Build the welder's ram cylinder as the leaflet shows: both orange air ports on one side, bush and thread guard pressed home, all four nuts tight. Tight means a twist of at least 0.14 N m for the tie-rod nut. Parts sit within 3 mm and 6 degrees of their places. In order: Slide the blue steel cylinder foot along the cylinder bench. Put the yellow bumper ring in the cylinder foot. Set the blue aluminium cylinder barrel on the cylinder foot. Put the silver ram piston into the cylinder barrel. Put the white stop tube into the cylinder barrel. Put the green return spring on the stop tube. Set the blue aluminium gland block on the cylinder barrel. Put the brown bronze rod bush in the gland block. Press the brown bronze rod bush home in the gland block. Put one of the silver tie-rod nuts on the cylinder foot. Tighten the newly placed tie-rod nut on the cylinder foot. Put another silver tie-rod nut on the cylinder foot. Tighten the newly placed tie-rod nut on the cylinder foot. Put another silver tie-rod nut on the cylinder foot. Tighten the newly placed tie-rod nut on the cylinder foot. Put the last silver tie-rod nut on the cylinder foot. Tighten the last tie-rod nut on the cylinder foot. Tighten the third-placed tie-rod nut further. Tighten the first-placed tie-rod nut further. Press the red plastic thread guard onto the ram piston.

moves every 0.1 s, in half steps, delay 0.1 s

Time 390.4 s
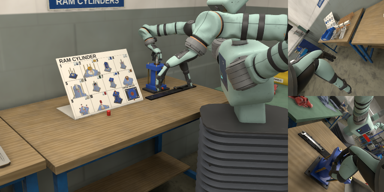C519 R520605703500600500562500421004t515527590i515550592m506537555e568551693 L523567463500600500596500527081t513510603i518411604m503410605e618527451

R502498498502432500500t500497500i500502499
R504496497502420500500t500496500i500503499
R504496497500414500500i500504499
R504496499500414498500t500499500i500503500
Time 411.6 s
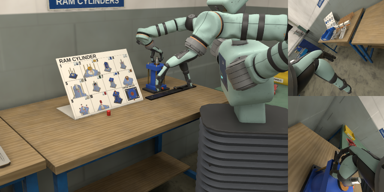C519 R520605703500600500598500522000t514530588i517549589m506536559e567544690 L523567463500600500596500527081t513510603i518411604m503410605e618527451

R502496500500596502500t503514493i501487494
R502496498500594500500t503513494i502489495m500500497
R502496498500594500500t502511494i501490495
R502498500500594500500t502509495i500491496m500500497
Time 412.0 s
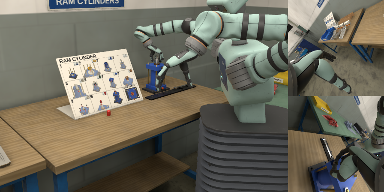C519 R520605703500600500587500451000t514530590i517550590m506537556e565549691 L523567463500600500596500527081t513510603i518411604m503410605e619527451

R504498499500592500500t502508496i500493497
R502496498500586500500t501507497i501495498m500501498
R502496500500574502500t501506497
R502496498500544502500t500504498i500497499m500501499
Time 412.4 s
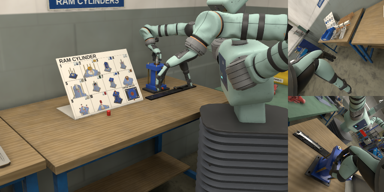C519 R520605703500600500539500408002t515529590i515550590m506537553e573554695 L523567463500600500596500527081t513510603i518411604m503410605e618527451

R502496498500516502500t501504498i500498499
Rt501504498
Rt501502499i500499500
Rm500500501
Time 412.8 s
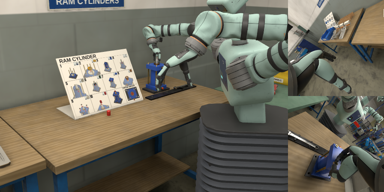C519 R520605703500600500533500406003t515528590i515550591m506538553e575554696 L523567463500600500596500527081t513510603i518411604m503410605e618527451

hold
Rt500501500i500499500
R502498498500498500500i500500499m500500499
R502498498500480500500t500499500i500501500m500500499
R504498497500448500500t500499500i500502500
R504498497500420500500t500498500i500503500e455482478 Le500500498
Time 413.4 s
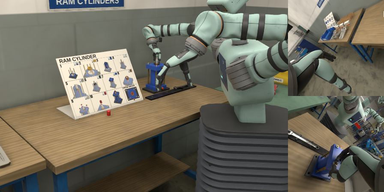C519 R520605703500600500544500410004t515527590i515551590m506538553e571554695 L523567463500600500596500527081t513510603i518411604m503410605e618527451

R502498498502404500500t500497500i500503500
R502496498502398500500t500496500
R504496497502396500500
R504496499502396498500m500500502
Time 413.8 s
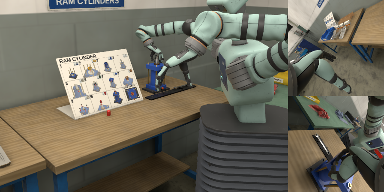C519 R520605703499600500592501462009t515524590i515554590m506538553e566547691 L523567463500600500596500527081t513510603i518411604m503410605e618527451

R504496499500398498500t499499500i499501500m500499505
R504496499500398500500i499501501m500500505
R504496501500398500500i499501501m500500505
R504496499500402500500i500501501m500500505
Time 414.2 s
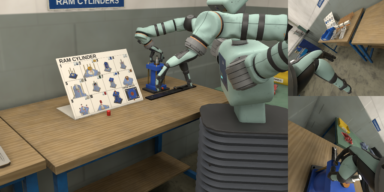C519 R520605703500600500592500540010t515523590i515555591m506537557e571542691 L523567463500600500596500527081t513510603i518411604m503410605e618527451

R502498500500412500500
R502498500500436500500
R502498500500472500500m500500501
hold
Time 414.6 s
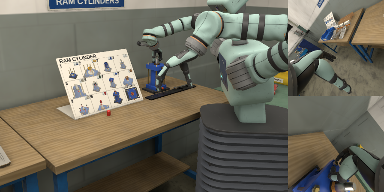C519 R520605703500600500556500583011t515523590i515556592m506537561e578541693 L523567463500600500596500527081t513510603i518411604m503410605e618527451

Rt499500501
R502496500
Rt500504501i500495500m500500501
R502496500500504502500t500505500
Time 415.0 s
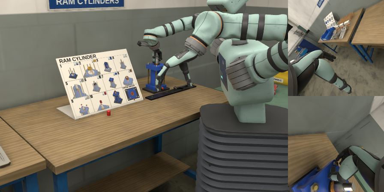C519 R520605703500600500556500583010t514523591i514556592m506537562e578541693 L523567463500600500596500527081t513510603i518411604m503410605e618527451

Ri500499500
R502498500500502500500i500501499
R502498498500520500500t500497500i500498499
R502498498500554500500t501505497i502490496m500500498
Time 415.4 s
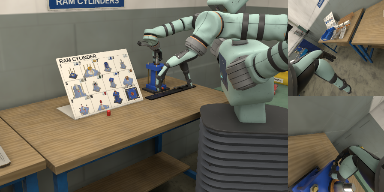C519 R520605703500600500562500578006t514527591i514555592m506537563e577541693 L523567463500600500596500527081t513510603i518411604m503410605e618527451

R502498500500580500500t501512493i503484492m500500497
R500496498500594500500t502518490i504480488
R500498498500600500500t502515492i503486492m500500497
R502496498500600500500t503515492m500500497
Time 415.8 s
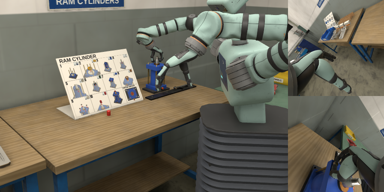C519 R520605703500600500598500521001t514529589i516549589m506537559e568544690 L523567463500600500596500527081t513510603i518411604m503410605e618527451

R502494498500602500500t503512494i502488494
R500496498500602500500t502510495i502490496m500500497
R500496500500600500500t502508496i502491496
R502498500500600500500t501506496i500493496m500500497
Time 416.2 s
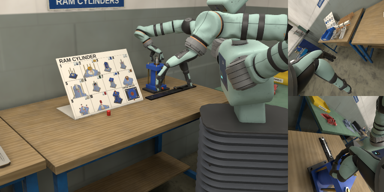C519 R520605703500600500584500446001t514529590i517549591m506537556e566549691 L523567463500600500596500527081t513510603i518411604m503410605e618527451

R502498500500596500500t501502498i499496498
R502496500500588500500t501500500i498499500m500500498
R502496500500564502500t501501500i500498500m500501498
R500496500500530502500t500503499i500497499m500501499
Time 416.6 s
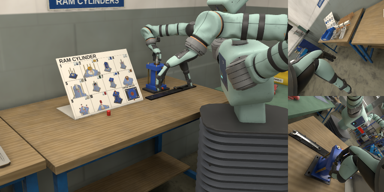C519 R520605703500600500536500407004t515527590i515549591m506537553e574554696 L523567463500600500596500527081t513510603i518411604m503410605e618527451

hold
R502498498500500500500
Rt500504499i501496499
Rt500503499m500500501
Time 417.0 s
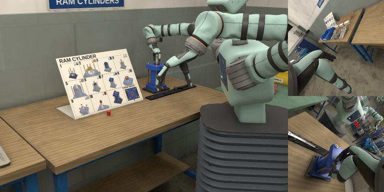C519 R520605703500600500532500405003t515528590i515549591m506538553e575554696 L523567463500600500596500527081t513510603i518411604m503410605e618527451

Rt500502500i500498500
Rt500500499i500500499m500500499
R502498500500480500500t500499500i499501500m500500499
R502498500500446500500t500498500i500502500
R502498498500420500500t500497500i500502500
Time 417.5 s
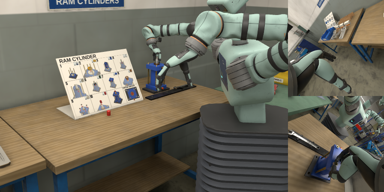C519 R520605703500600500550500413005t515526590i515551591m506538553e571553694 L523567463500600500596500527081t513510603i518411604m503410605e618527451

R502498498500406500500t500497500i500503500
R502498498502398500500t500497500i499504500
R504496499502396500500i499504500
R504496499500396500500i499504500
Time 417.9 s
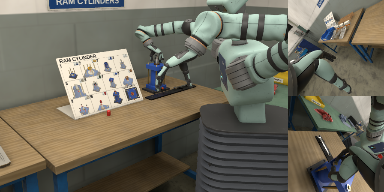C519 R520605703500600500596500471010t515523590i515554591m506538553e565548691 L523567463500600500596500527081t513510603i518411604m503410605e618527451

R504498499500398500500m500500501
R504498501502398500500i500501500m500499503
R504496501502398500500
R502496500500402500500i500499500m500499503
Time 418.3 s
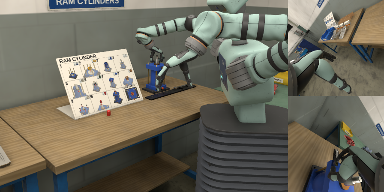C519 R520605703500600500588500548011t515523590i514557591m506537555e571543691 L523567463500600500596500527081t513510603i518411604m503410605e618527451

R502496500500412500500m500500504
R502496500500436500500m500500505
R502498500500472500500m500500505
R502498500
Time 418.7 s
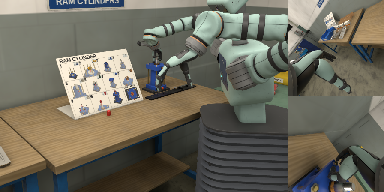C519 R520605703500600500556500583011t515523590i514556591m506537560e578542694 L523567463500600500596500527081t513510603i518411604m503410605e618527451

hold
hold
R502496500500498500500t500505501i500496501m500500501
hold
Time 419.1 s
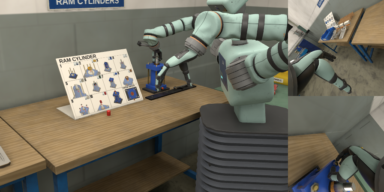C519 R520605703500600500555500583010t515523590i514555591m506537562e578542694 L523567463500600500596500527081t513510603i518411604m503410605e618527451

Rt500504500i501496500
R504498499500506500500t500502500i500496500
R502498500500536500500
R502498500500568502500t500497500i500499500
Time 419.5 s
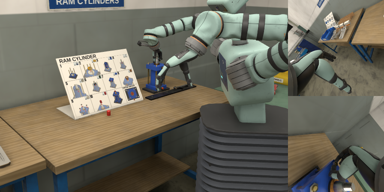C519 R520605703500600500564500576004t515527591i515551592m506536562e576542693 L523567463500600500596500527081t513510603i518411604m503410605e618527451

R500498498500588502500t500505496i501494496m500500499
R500498498500600500500t502512492i503488492m500500497
R502498498500602500500t502513493
R502496498500602500500i502488495m500500497
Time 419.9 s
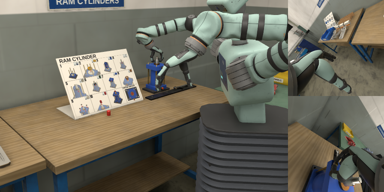C519 R520605703500600500599500514002t515528589i515549590m506537560e567545690 L523567463500600500596500527081t513510603i518411604m503410605e618527451

R502494498500602500500t501510496i502490496m500500497
R499494496500602500500
R499496494500602500500t500506498i499493497m500500497
R499496494500600500500t500503499i499495498
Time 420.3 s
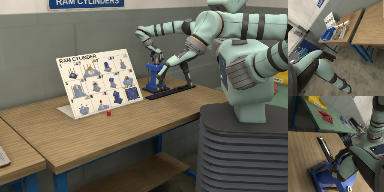C519 R520605704500600500579500439000t515530589i517547590m506537557e567551692 L524567464500600500596500527081t513510603i518411604m503410605e618527451

R497496494500592500500t500501500i499497499m500500497
R497496494500580502500t499500500i500498499
R496496497500548502500t499500500i500499499m500501498
R496496499500516500500t499500500m500501500
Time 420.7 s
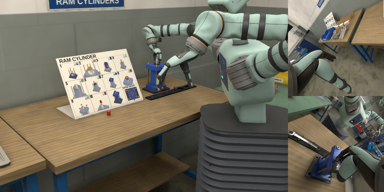C519 R520605703500600500533500406002t516528590i516548591m506537554e574554696 L524567463500600500596500527081t513510603i518411604m503410605e618527451

Rt499500500i500499499m500500502
Rt499499500m500500503
Ri500499500
Ri500499500m500500499
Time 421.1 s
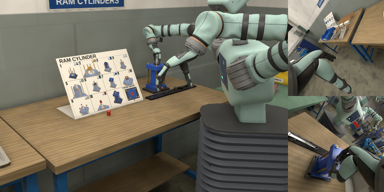C519 R520605703501600499532499405004t516527590i516550591m506537556e574555696 L523567463500600500596500527081t513510603i518411604m503410605e618527451

R500498498502492502500t500501500i500499500m500500498
R502498498502462502500t501500500i500501500
R502498498500430502500t501499500i500502500
R502498498500408500500t500498500i500503500
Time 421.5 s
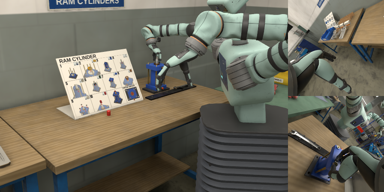C519 R520605703500600499556500417005t516526590i516551592m506537554e570554694 L523567463500600500596500527081t513510603i518411604m503410605e618527451

R502498500502398500500t499495500i499506500m500500501
R504498499502394500500t499497500i499506500m500499504
R506496499502394500500t499498500i499506500m500500505
R504496501500394500500i499504500m500500505
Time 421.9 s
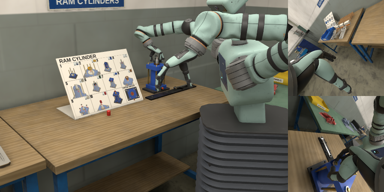C519 R520605703500600500598500480011t515523590i515557591m506536558e566547691 L523567463500600500596500527081t513510603i518411604m503410605e618527451

R504498501500396500500t499500500i499501500m500500504
R504498499500396500500i499499500
R502496500500398500500i500498500m500500502
R502496500500406500500
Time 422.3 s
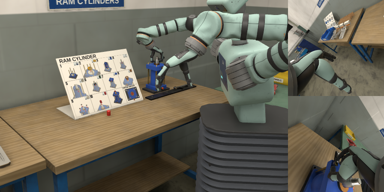C519 R520605703500600499583500556012t515523590i514557591m506536561e572543692 L523567463500600500596500527081t513510603i518411604m503410605e618527451

R502496500500422500500
R502496500500454500500
hold
hold
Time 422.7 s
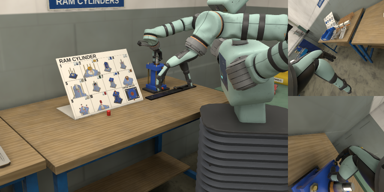C519 R520605703500600500555500583011t515523590i514556591m506537562e578542694 L523567463500600500596500527081t513510603i518411604m503410605e618527451

R502498500500492502500t500502500i500498500
R504498499500484502500t500504500i500496500
R506498499500482500500i501496500
R504498499500482500500t499504500i500496500
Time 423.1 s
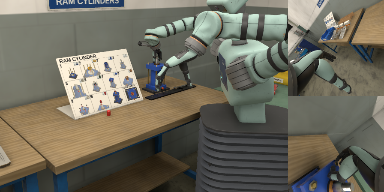C519 R520605703500600500547500588007t516525590i515553591m506537562e580542694 L523567463500600500596500527081t513510603i518411604m503410605e618527451

Ri501497500
R504498499500502500500i500497500
R504498499500536500500t498502500
R504498497500570500500t499501499i500497499
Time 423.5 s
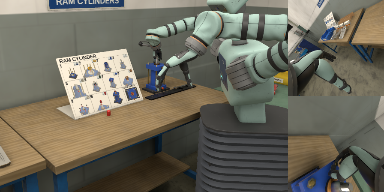C519 R521605703500600499554501584004t515527591i515550591m506537562e579542694 L523567463500600500596500527081t513510603i518411604m503410605e618527451

R502498498502590500500t501507496i502493496m500500498
R500498500502602500500t501511494i502489494m500500497
R500496498500606500500t501509495i501492496
R502496498500604500500t501508496i501493497m500500497
